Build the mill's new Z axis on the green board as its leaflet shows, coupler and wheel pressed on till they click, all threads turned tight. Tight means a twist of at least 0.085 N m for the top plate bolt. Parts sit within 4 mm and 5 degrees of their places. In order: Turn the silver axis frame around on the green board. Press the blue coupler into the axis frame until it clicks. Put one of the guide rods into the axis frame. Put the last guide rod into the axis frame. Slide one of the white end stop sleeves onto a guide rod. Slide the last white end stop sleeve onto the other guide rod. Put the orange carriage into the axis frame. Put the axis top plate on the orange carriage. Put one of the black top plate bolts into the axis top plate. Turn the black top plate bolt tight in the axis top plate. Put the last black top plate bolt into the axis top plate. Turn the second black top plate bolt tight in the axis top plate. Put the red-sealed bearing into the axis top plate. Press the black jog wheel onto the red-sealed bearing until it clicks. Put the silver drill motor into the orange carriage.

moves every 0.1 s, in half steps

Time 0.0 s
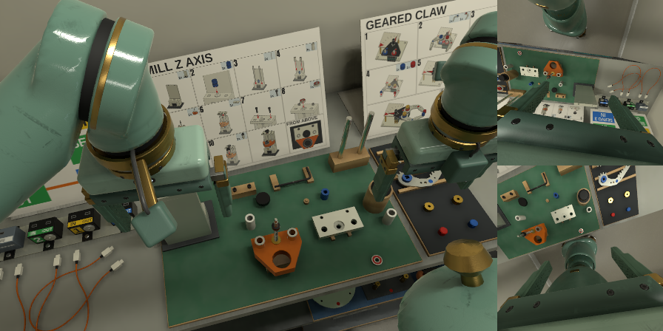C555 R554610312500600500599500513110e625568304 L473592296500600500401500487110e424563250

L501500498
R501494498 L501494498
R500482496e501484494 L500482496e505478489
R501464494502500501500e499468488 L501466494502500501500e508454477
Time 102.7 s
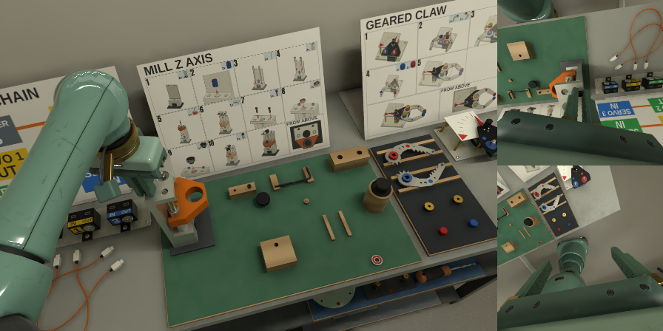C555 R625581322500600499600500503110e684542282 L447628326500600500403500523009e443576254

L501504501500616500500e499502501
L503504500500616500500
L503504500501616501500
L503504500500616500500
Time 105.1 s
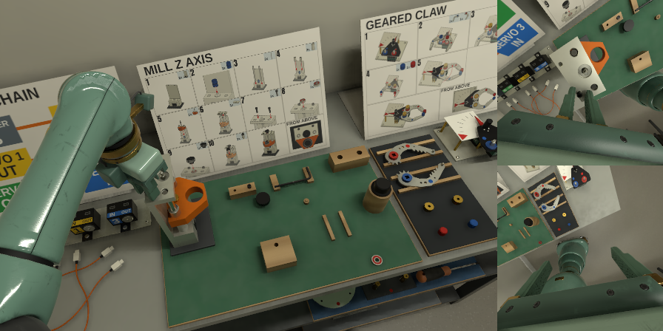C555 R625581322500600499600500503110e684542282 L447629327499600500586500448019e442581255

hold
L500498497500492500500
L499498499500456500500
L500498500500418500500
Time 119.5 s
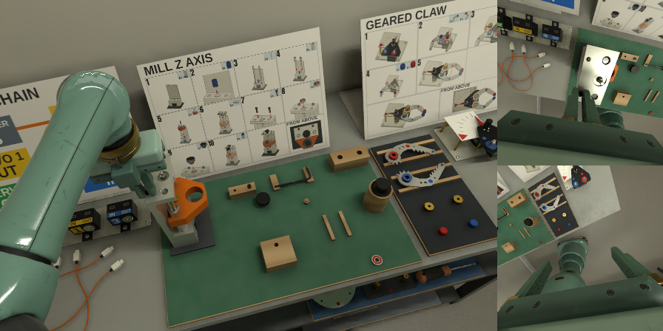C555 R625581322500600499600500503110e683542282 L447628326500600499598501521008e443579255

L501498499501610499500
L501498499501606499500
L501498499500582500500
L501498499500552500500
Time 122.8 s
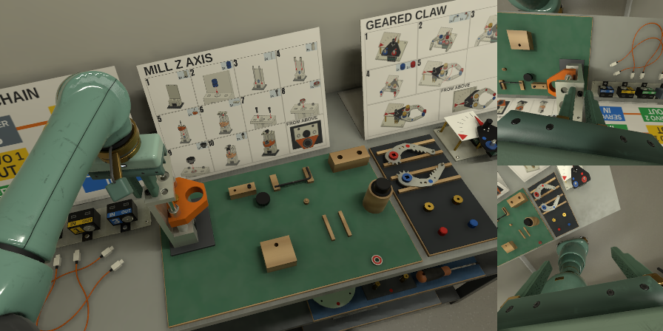C555 R625581322500600499600500503110e683541282 L447628326499600500401499487018e443575254

L500498500500390500500
L501498499501388499500
L501500499501390499500
L500500497500390500500e503490500
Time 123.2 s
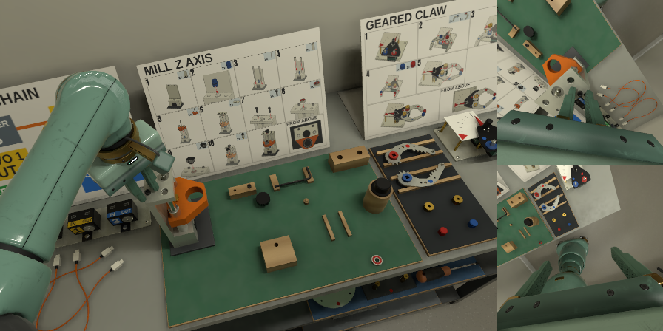C555 R625581322500600499600500503110e683541282 L447628326500600500433500426018e443575254

L500498500500390500500
L500498500500390500500
L500500500500396500500
L499500499500420500500
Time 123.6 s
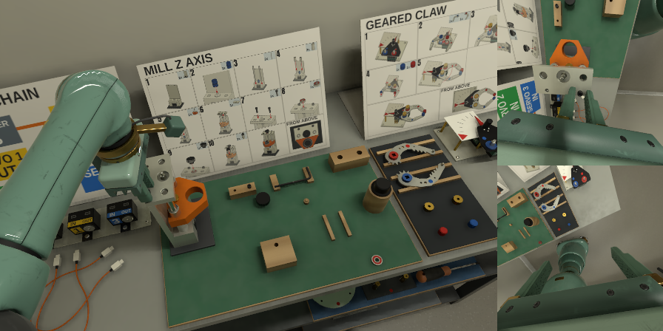C555 R625581322500600499600500503110e683541282 L447628326500600499514500401018e443573255

L500500497501448499500
L501500499501474499500
L500500500500492500500
L500498500
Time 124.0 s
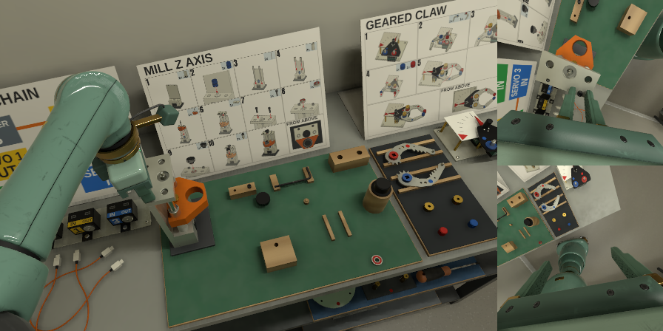C555 R625581322500600499600500503110e683541282 L447629326500600500538500407018e443573254

L501498499500500500482
hold
hold
hold
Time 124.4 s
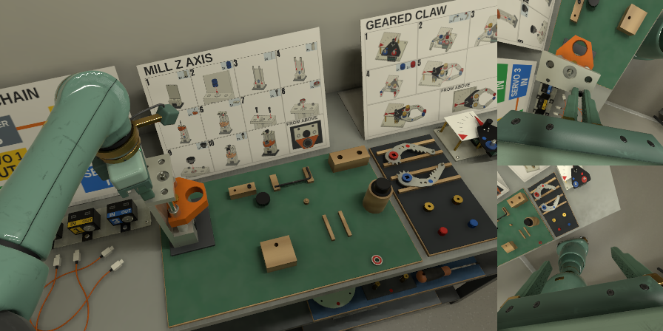C555 R625581322500600499600500503110e683541282 L447629326500600500538500408009e443573254

L499500499500508500500
L499500499500544500500
L500500500500584500500
L500500500500606500500e501502501
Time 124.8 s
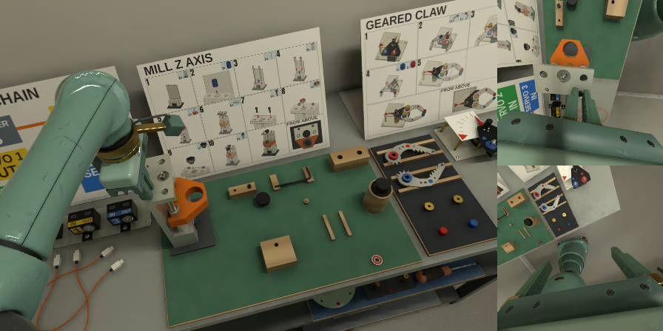C555 R625581322500600499600500503110e684541282 L447629326500600500499500400009e443574254

L500500500501610501500
L501500499501610501500
L500500497500610500500
L501500499500610500500
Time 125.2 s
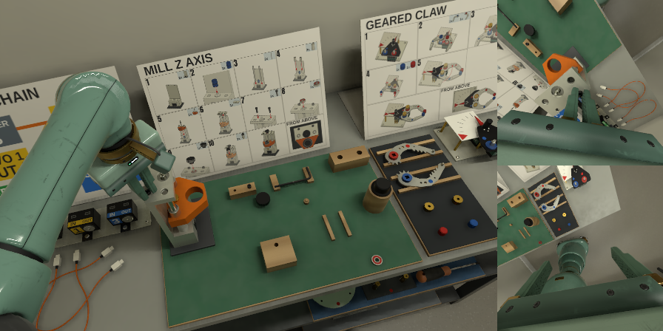C555 R625581322500600499600500503110e683541282 L447629326500600500434500425009e443575254

L501500499500610500500
L500500500500610500500e501502501
L501500499499610501500
L501500499499610501500
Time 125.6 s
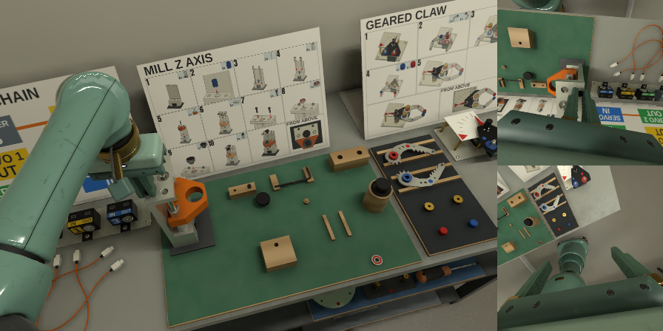C555 R625581322500600499600500503110e683541282 L447629326500600500400500504009e443576254

L500500497500610500500
L501500499500610500500
L501500499500610500500
L501500499500610500500e499500501
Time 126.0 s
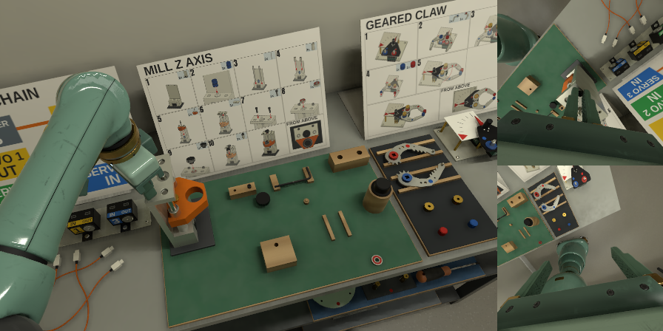C555 R625581322500600499600500503110e684541282 L447629326500600500433500574009e443577254

L501500499500610500500
L501500499500610500500
L501500499500610500500
L501500499500610500500
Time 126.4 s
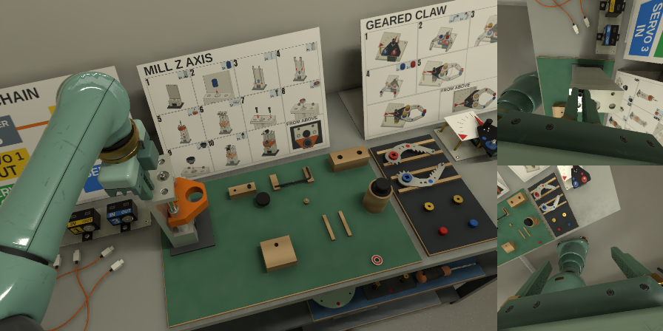C555 R625581322500600499600500503110e683541282 L447629326500600500506500600009e443578255

L501500499500610500500
L501500499500610500500
L501500499500610500500e499498501
L501500499500610500500
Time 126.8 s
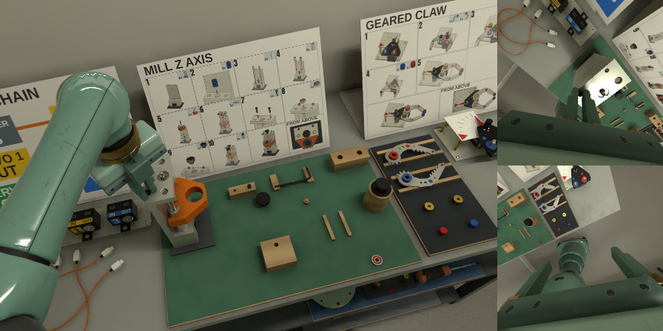C555 R625581322500600499600500503110e683541282 L447629326500600500569500572009e442579255

L501500499500610500500
L501500499500610500500
L501500499500610500500
L501500499500610500500
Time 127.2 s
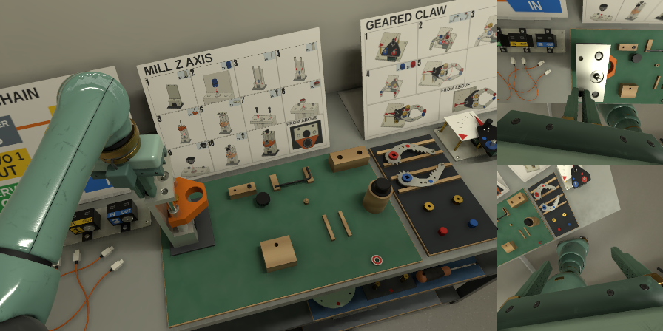C555 R625581322500600499600500503110e683541282 L447629326500600500600500491009e442580255

L501498499500604500500
L501498499500582500500
L501498499500554500500
L501498499500526500500
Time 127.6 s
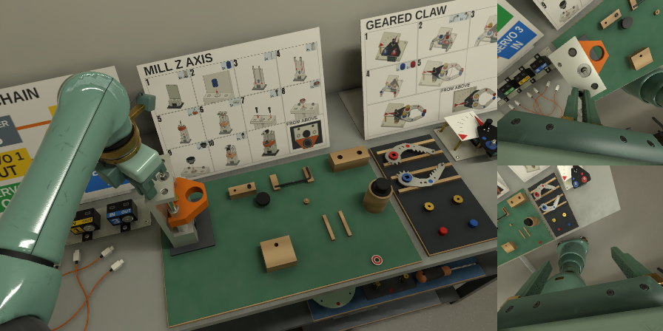C555 R625581323500600499600500503110e683541282 L447629326500600500582500443009e442581255

hold
hold
L501498499500500500510
L501498499500500500509
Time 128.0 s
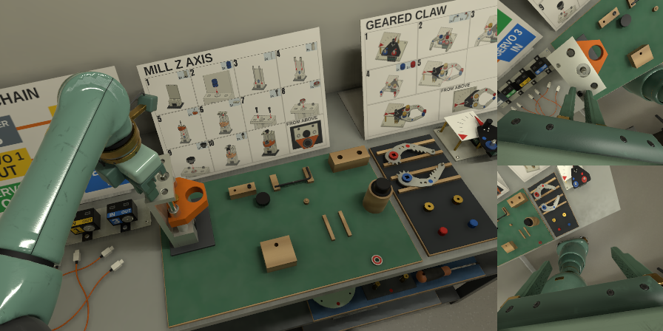C555 R625581322500600499600500503110e683541282 L447629326500600500581500442019e442581255

hold
hold
L499500499500492500500
L499500499500456500500e499492496
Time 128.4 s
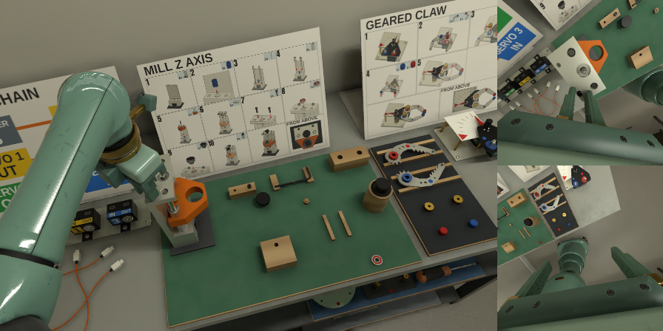C555 R625581322500600499600500503110e683541282 L447629326500600500584500446018e442581255

L500500500500416500500
L500498500500394500500
L501500499500390500500
L500498500500390500500
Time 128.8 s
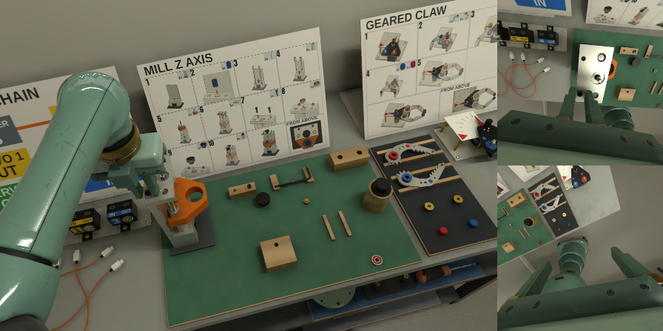C555 R625581322500600499600500503110e683541282 L447629326500600500598500518018e442580255

L500498500500390500500
L500498497500390500500
L500500497500390500500
L500498500500390500500e499490499
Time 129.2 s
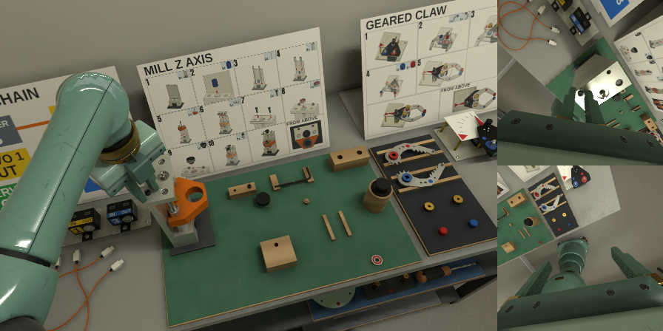C555 R625581322500600499600500503110e683541282 L447629326500600500556500583018e442579254

L500498500500390500500
L500498500500390500500
L500500497500392500500
L501500499500392500500
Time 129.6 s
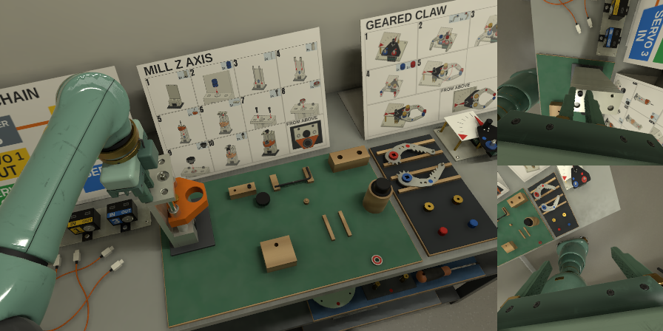C555 R625581322500600499600500503110e683541282 L447629326500600500480500598018e442578254

L500498500500390500500
L500498500500390500500
L500500500499390499500e500490500
L500500497499390499500
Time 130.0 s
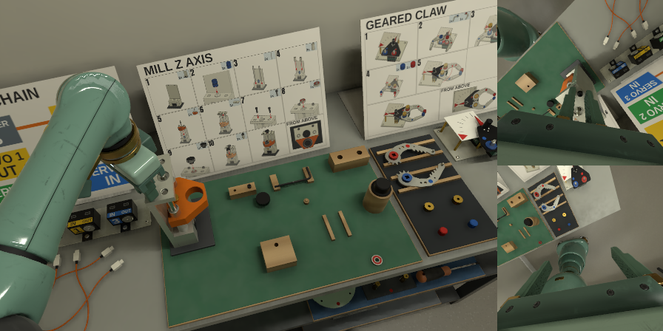C555 R625581322500600499600500503110e683541282 L447629326500600500416500554018e443577254

L500498500500390500500
L501500499500390500500
L500498500500390500500
L499498499500390500500
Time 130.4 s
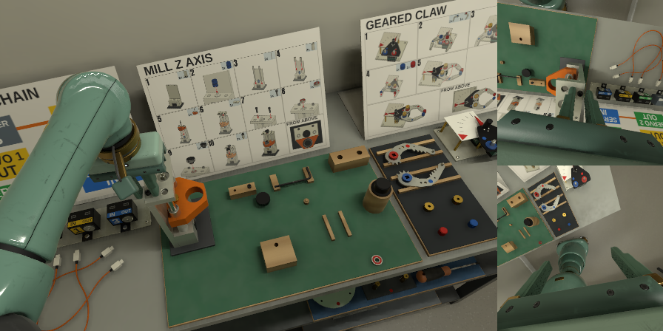C555 R625581322500600499600500503110e684541282 L447629326500600500403499478018e443576254

Re499500499 L499498499500390500500e501488499
L501500499500390500500
L501498499500392500500
L501498499501390499500
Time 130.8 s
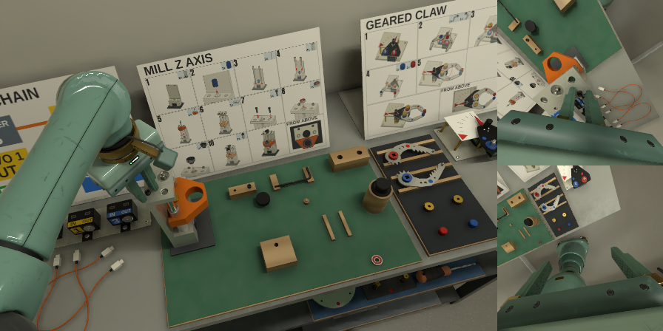C555 R625581322500600499600500503110e683541282 L447629326499600500448499415018e443574254

L500498500501390499500
L500498500500390500500
L500498500500394500500
L501500499500418500500
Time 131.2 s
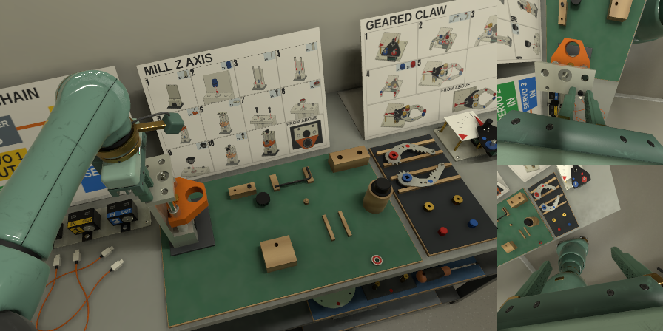C555 R625581323500600499600500503110e683541282 L447628326500600500521500402018e443573254

L500500497500448500500e501492499
L500498500500476500500
L500498500500492500500
hold
